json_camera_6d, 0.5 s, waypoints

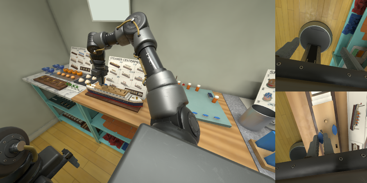R -263 -62 672, -15 77 62, 41 -53 75, 13. L -228 266 252, 0 81 58, 45 -52 73, 110. Base. Head -63 35. Camera 490, 0 -81 -58
{"right": {"position": [-0.263, -0.062, 0.672], "rotation": [-0.902, -0.361, 0.235, 0.405, -0.527, 0.747], "gripper": 0.013}, "left": {"position": [-0.228, 0.266, 0.252], "rotation": [-0.891, -0.264, 0.369, 0.454, -0.517, 0.726], "gripper": 0.110}, "base": [0.000, 0.000, 0.000], "head": [-1.099, 0.619]}

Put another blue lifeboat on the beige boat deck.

{"right": {"position": [-0.267, -0.050, 0.683], "rotation": [-0.901, -0.369, 0.227, 0.405, -0.531, 0.745], "gripper": 0.007}, "left": {"position": [-0.227, 0.266, 0.252], "rotation": [-0.891, -0.264, 0.369, 0.454, -0.516, 0.726], "gripper": 0.110}, "base": [0.000, 0.000, 0.000], "head": [-1.098, 0.619]}
